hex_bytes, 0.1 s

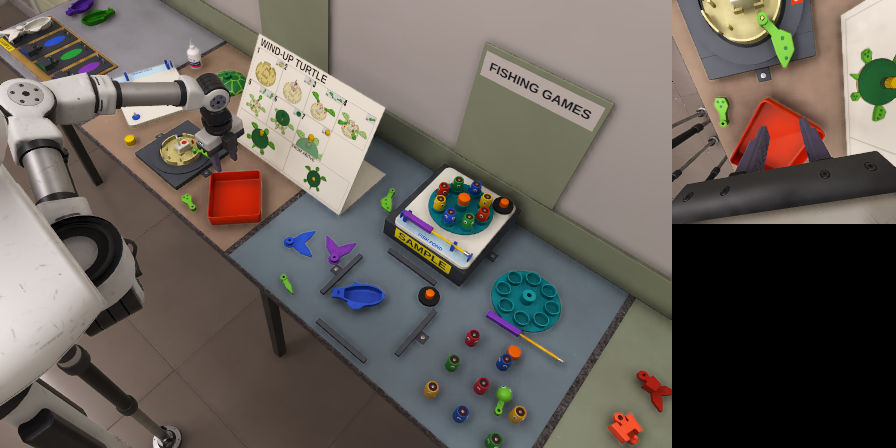R -269 948 885, -3 100 3, 66 0 75, 42. Base. Camera 1036, 1 81 59, 100 -1 0

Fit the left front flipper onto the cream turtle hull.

69E7F87D37FE8218909D8800800800
